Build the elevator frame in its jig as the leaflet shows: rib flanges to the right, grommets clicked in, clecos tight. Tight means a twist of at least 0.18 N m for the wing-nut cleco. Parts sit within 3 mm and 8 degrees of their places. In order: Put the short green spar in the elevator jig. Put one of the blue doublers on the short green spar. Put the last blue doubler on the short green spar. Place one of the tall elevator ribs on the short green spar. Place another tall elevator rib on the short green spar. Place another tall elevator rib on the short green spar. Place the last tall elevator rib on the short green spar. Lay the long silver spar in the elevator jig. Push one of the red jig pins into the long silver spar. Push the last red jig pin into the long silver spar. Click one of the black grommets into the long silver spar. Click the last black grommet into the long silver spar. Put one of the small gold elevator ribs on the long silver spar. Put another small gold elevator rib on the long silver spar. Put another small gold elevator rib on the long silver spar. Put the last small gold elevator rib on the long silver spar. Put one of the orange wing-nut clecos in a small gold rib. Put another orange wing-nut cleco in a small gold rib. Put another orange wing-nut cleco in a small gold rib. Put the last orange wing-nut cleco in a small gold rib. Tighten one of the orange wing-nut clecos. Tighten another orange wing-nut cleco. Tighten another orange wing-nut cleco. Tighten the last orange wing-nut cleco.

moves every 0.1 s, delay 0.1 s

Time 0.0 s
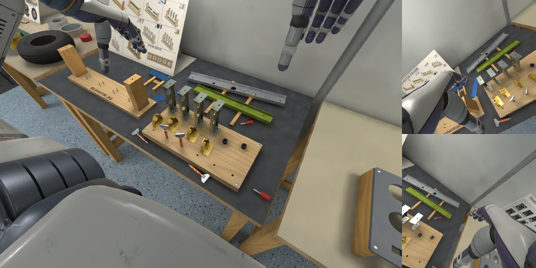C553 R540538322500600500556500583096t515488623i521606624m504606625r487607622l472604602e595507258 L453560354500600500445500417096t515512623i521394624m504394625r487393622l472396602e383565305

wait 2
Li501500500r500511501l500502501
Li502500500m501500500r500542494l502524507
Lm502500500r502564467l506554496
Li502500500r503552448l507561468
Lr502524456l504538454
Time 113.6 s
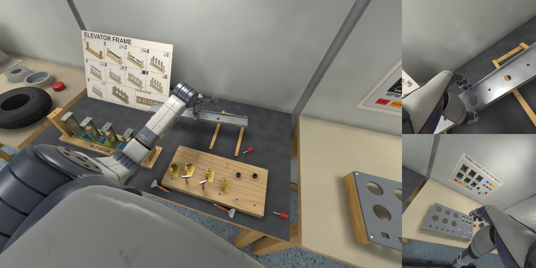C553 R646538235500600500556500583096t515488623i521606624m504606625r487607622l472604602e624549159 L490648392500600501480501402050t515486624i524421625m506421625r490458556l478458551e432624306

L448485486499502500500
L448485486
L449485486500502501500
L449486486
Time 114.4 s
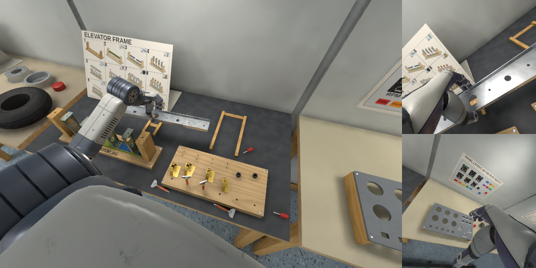C553 R646538235500600500556500583096t515488623i521606624m504606625r487607622l472604602e624549159 L449637381500600500475500403050t515486624i524421625m506421625r490458556l478458551e404615289

L449486486499502500500
L447487486
L447488486500501501500
L447491486500501501500
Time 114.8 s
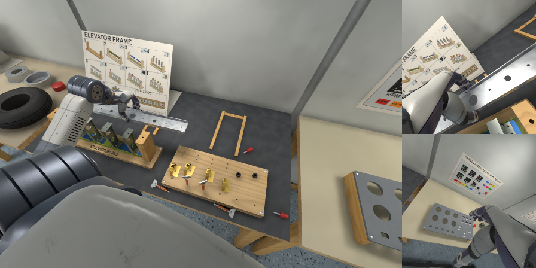C553 R646538235500600500556500583096t515488623i521606624m504606625r487607622l472604602e624549159 L427631375501600500472500404050t515486624i524421625m506421625r490458556l478458551e396611279

L447493487499502501500
L450498489499502500500
L454503491
L465510495
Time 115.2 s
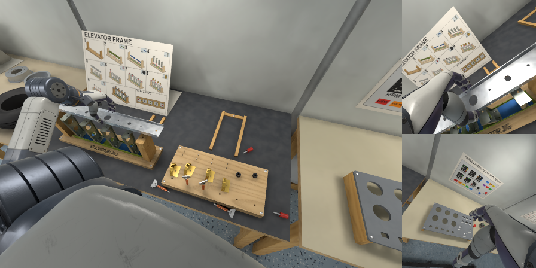C553 R646538235500600500556500583096t515488623i521606624m504606625r487607622l472604602e624549159 L404628369500600500470500405050t515486624i524421625m506421625r490458556l478458551e392609271

L476513498
L488508499
hold
L501500500
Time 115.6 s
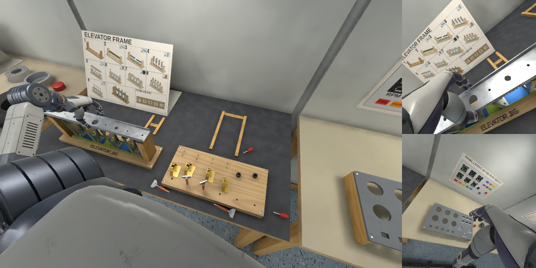C553 R646538235500600500556500583096t515488623i521606624m504606625r487607622l472604602e624549159 L393632367500600499470500405050t515486624i524421625m506421625r490458556l478458551e392608268

L501500500
hold
L500501500
L500504500501501500500
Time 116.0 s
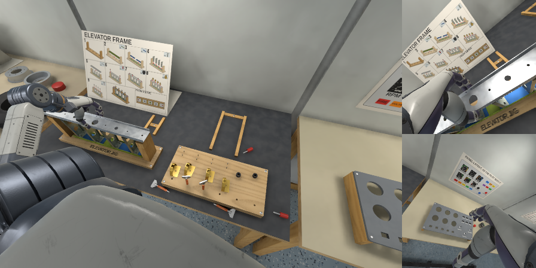C553 R646538235500600500556500583096t515488623i521606624m504606625r487607622l472604602e624549159 L393633367500600499470499405050t515486624i524421625m506421625r490458556l478458551e392608268

L500505500
L501505499501500500500
L501505499501500500500
L500503500
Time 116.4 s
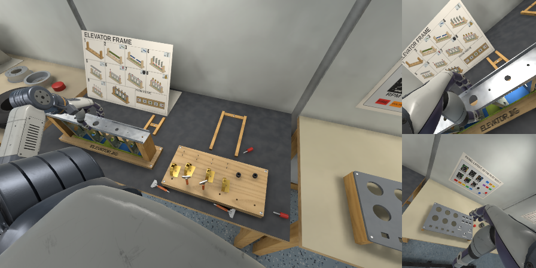C553 R646538235500600500556500583096t515488623i521606624m504606625r487607622l472604602e624549159 L393635367500600500469500405050t515486624i524421625m506421625r490458556l478458551e393609268

L500499500
hold
hold
hold
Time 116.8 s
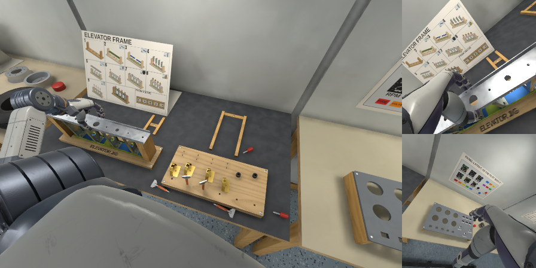C553 R646538235500600500556500583096t515488623i521606624m504606625r487607622l472604602e624549159 L393635367500600501469501405050t515486624i524421625m506421625r490458556l478458551e393610267

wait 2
L500500500t502477496i499512499m500511498r500499500
Lt501492499i500504499m500504499
Lt500501500i500499500m500499500r500501500
Lt500503500i500497500m500497500r500501500
Lt500505500i500495500m500495500
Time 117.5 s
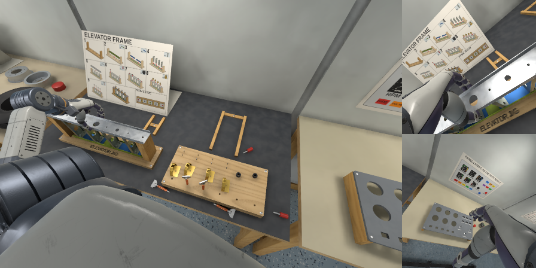C553 R646538235500600500556500583096t515488623i521606624m504606625r487607622l472604602e624549159 L393635367500600501469501405052t515488624i524420625m506420625r490458556l478458551e393610267

Lt500508500i500491500m500491500r500500503l500501504
Lt500506500i500494500m500494500r500501504l500501503
Lt500502500i500497500m500497500r500501507l501502506
Ll500500503
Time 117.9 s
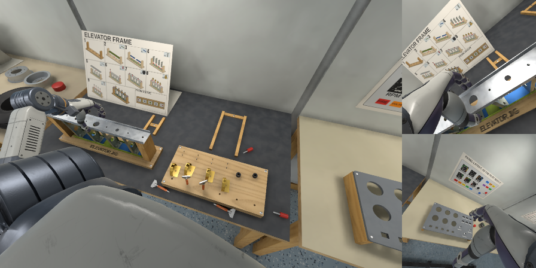C553 R646538235500600500556500583096t515488623i521606624m504606625r487607622l472604602e624549159 L393635367500600501469501405067t515495624i524412625m506412625r490459559l478459553e393610267

Lr500500504l500500503
Lt500499500r500500502l500500502
Lr500500502
hold
L500499500l501500501
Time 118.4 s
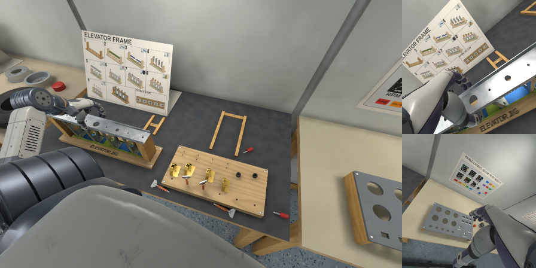C553 R646538235500600500556500583096t515488623i521606624m504606625r487607622l472604602e624549159 L393635367500600501469501405067t515494624i524412625m506412625r490460565l478460558e393610267

L500494500
L500488500
L500485500l500501501
L500487500
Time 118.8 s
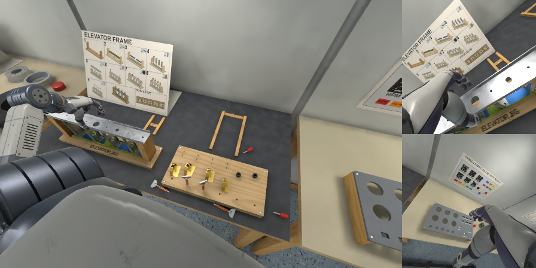C553 R646538235500600500556500583096t515488623i521606624m504606625r487607622l472604602e624549159 L393632367500600501469501405067t515494624i524412625m506412625r490459566l479460559e392609268

L500492500
hold
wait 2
Lm500501500
Lt500504501i498495501m499513496
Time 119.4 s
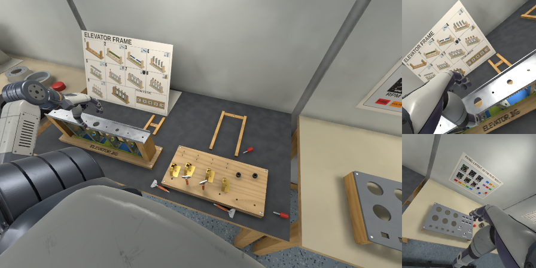C553 R646538235500600500556500583096t515488623i521606624m504606625r487607622l472604602e624549159 L393629367500600501469501405067t515494624i524412625m506412625r490459566l479461560e392608269

Lt500511500i495488500m499534480
Lt500515499i493485499m499540462
Lt500514498i493488498m500529459
Li498494498m500511473
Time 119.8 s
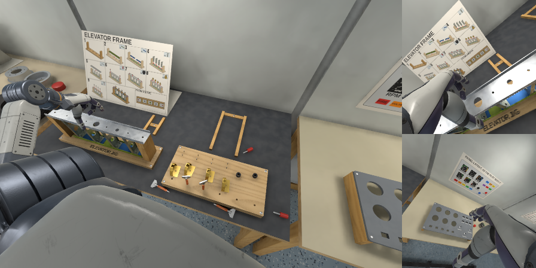C553 R646538235500600500556500583096t515488623i521606624m504606625r487607622l472604602e624549159 L393629367500600501469501405067t515506624i518398625m505451597r490459566l479461560e391608269

Li498498499m501503486
Lm501500493
hold
L504499500m500500498
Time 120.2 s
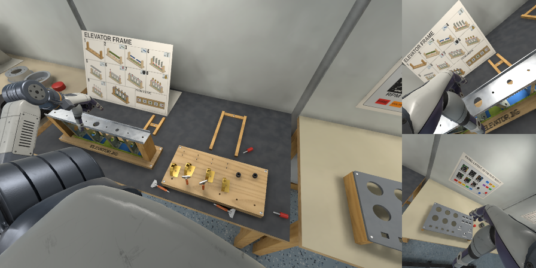C553 R646538235500600500556500583096t515488623i521606624m504606625r487607622l472604602e624549159 L393629367500600501469501405071t515513623i515396624m506456575r490459566l479461560e391608269

L512497500
L517496500
L518496500
L514497500
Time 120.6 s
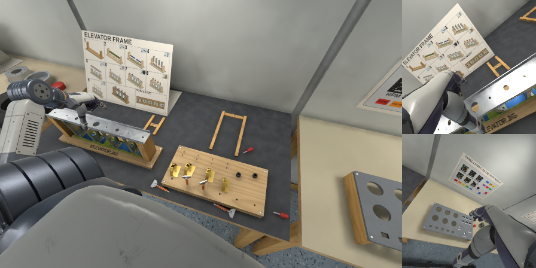C553 R646538235500600500556500583096t515488623i521606624m504606625r487607622l472604602e624549159 L398628368500600501469501405071t515513623i515396624m506456574r490459566l479461560e392608269

hold
L501500500
hold
hold
